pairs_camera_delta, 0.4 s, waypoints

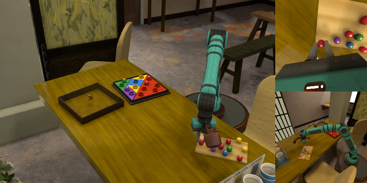R 321 243 1495, 0 86 52, 100 -2 3, 24. Base. Camera 1041, 0 -86 -51

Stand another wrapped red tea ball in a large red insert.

position x=-45 y=-93 z=+116 grip=-2 | base forward=+0 left=+0 turn_left=+0.0
